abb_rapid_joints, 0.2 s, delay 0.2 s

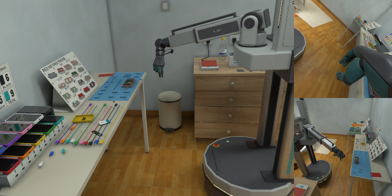R joints 32 75 189 34 -94 -120, 594 -226 832, 1 3 -100, 10 99 3, 26, tips 15 27 122, 24 68 123, 7 68 123, -8 31 78, -18 33 70. Torso joints 701. Base. Camera 505 1479 1405, 11 -91 -40, -99 -9 -7
MoveAbsJ [32.2,75.0,188.8,34.3,-93.6,-119.9], vmax, fine, tool0;
g_MoveTo 25.8;
Set_thumb [15.1,27.3,121.7];
Set_index [23.7,68.1,123.0];
Set_middle [6.6,68.0,122.6];
Set_ring [-8.4,31.4,78.4];
Set_little [-18.4,32.5,70.4];
Set_torso [701.2];
Set_base [0.0,0.0,0.0];

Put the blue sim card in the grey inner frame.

MoveAbsJ [34.7,74.3,187.8,43.2,-80.6,-106.4], vmax, fine, tool0;
Set_thumb [15.2,27.0,121.8];
Set_index [23.7,67.7,123.0];
Set_little [-18.0,31.9,70.9];
Set_base [0.1,-0.1,0.0];
